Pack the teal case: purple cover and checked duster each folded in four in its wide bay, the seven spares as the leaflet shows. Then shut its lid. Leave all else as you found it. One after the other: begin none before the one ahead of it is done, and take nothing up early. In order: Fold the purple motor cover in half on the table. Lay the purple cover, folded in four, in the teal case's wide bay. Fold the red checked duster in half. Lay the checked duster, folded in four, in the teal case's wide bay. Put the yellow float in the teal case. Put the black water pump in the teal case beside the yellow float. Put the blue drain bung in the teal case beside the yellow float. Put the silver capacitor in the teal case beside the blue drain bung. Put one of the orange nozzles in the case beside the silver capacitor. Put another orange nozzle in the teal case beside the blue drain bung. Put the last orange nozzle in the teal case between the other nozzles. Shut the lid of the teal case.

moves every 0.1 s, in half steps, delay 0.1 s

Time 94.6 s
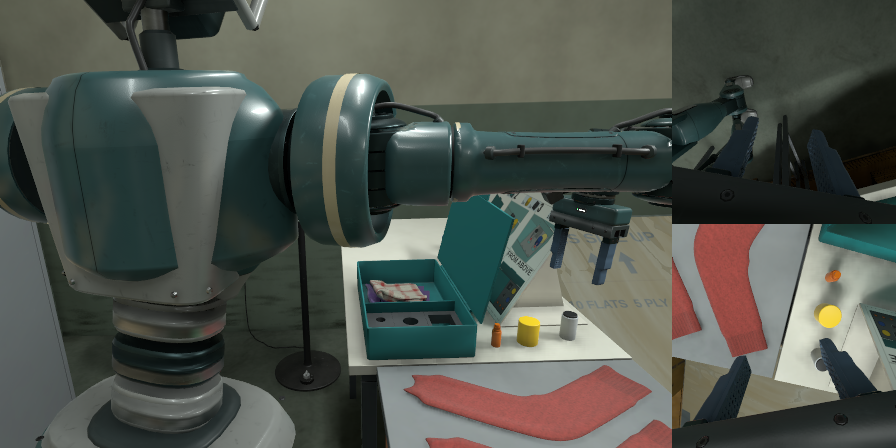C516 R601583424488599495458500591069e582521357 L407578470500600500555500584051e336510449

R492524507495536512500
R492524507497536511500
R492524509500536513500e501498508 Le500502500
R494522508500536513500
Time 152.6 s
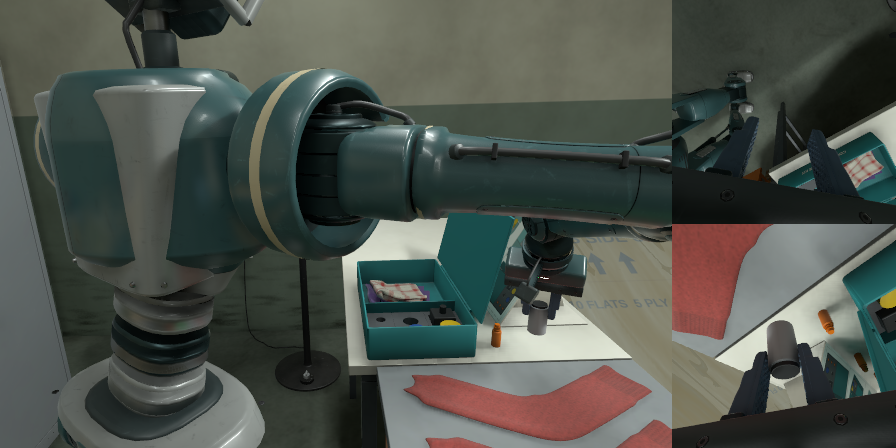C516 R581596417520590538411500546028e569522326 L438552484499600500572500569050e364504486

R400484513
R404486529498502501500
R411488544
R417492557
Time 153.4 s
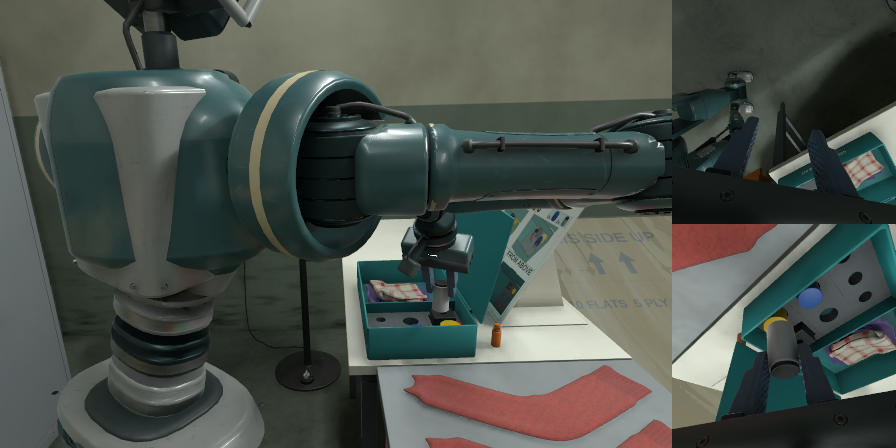C516 R543592434521590537413500549028e574521355 L438552484499600500572500569050e364504486

R437522569
R461514542501502502500
R486504515
hold
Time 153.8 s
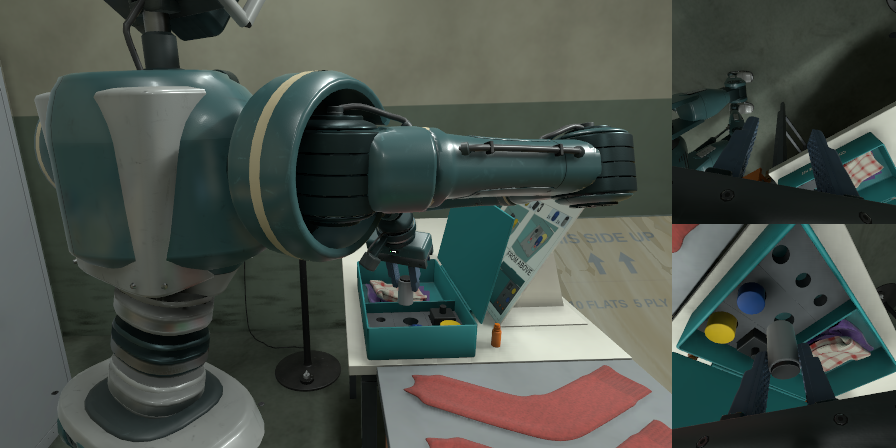C516 R531596448522591536414500550028e570526376 L438552484499600500572500569050e364504486

R502500499
hold
hold
R515510524500498500500e497496510
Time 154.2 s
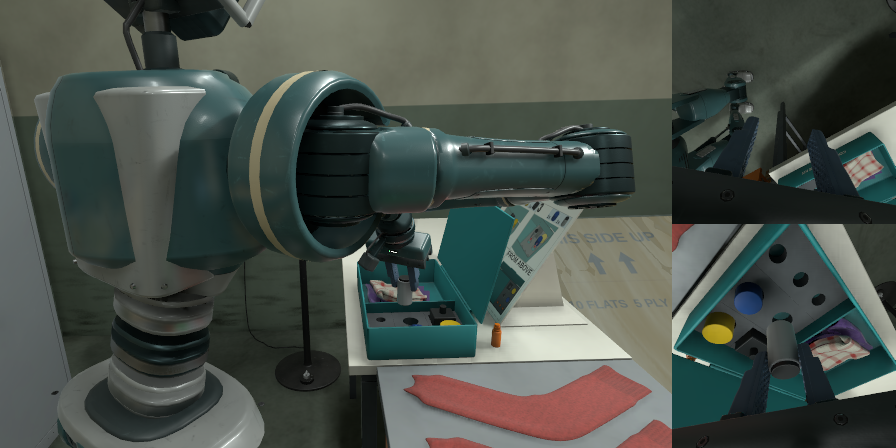C516 R531596448521591537414500551028e570526376 L438552484499600500572500569050e364504486

R526524545e493504520
R525536546e489514526
R517546532e492520519
R509550516
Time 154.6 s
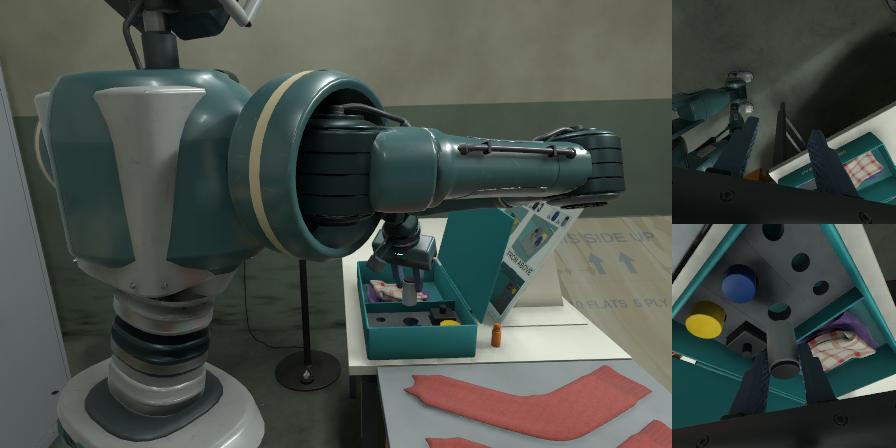C516 R535600454521591536413500550028e569527380 L438552484499600500572500569050e364504486

R502548503
R500530500
hold
hold
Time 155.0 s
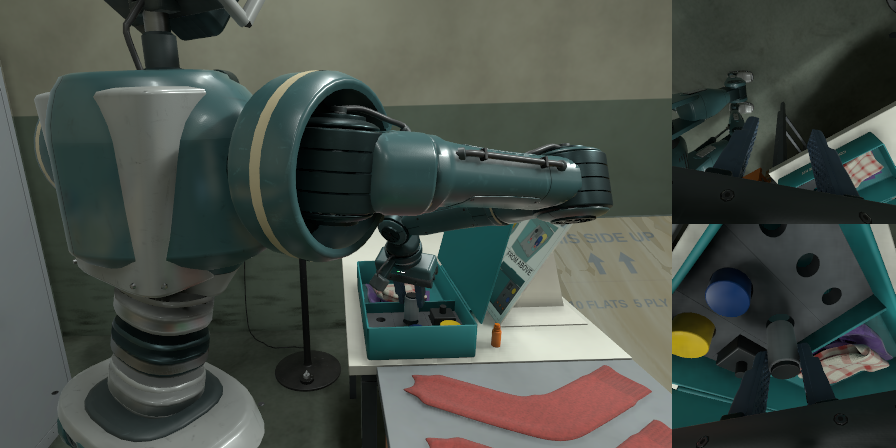C516 R537610456521591537413500550028e567532382 L438552484499600500572500569050e364504486

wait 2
R500500500
R498502501
R498504501
R500508500
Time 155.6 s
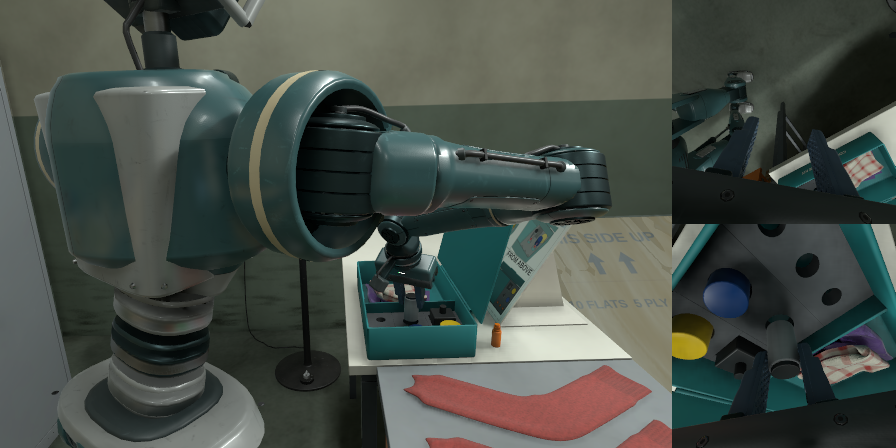C516 R537610457521591537413500550028e567532382 L438552484499600500572500569050e364504486

R500510500
R500510500
R500510500
R500512500
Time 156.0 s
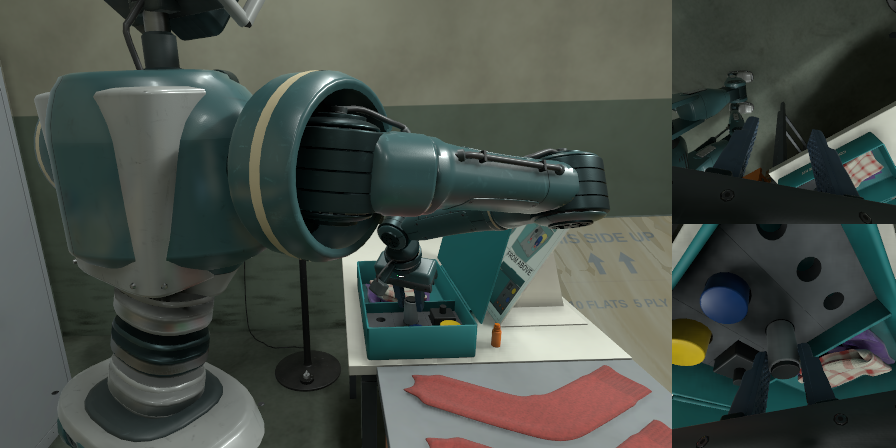C516 R537612457521591537413500550028e567533382 L438552484499600500572500569050e364504486

R500512500
R500510500
R500510500
R498510501
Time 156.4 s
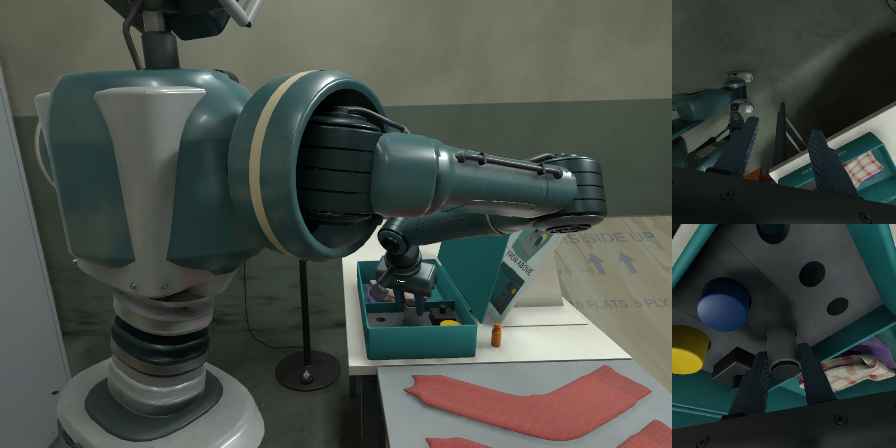C516 R537614457521591537413500550028e567535382 L438552484499600500572500569050e364504486

R498510501
R500510500
R502512499
R500512500
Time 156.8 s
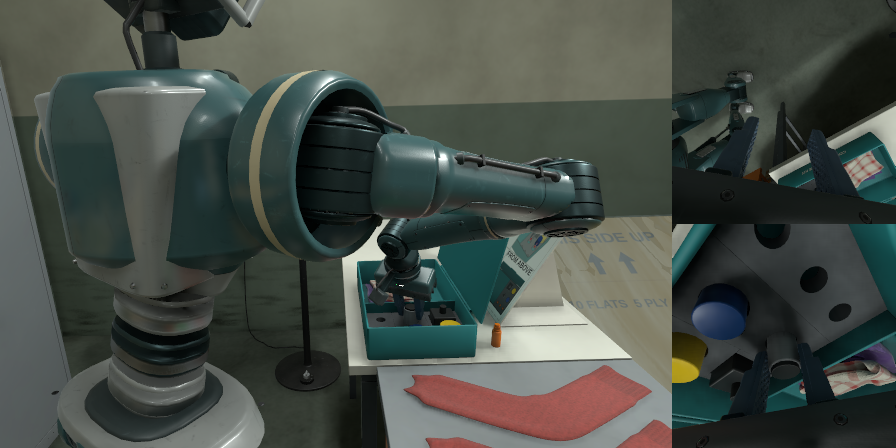C516 R537617457521591537413500550028e566536383 L438552484499600500572500569050e364504486

R500500500
hold
hold
hold
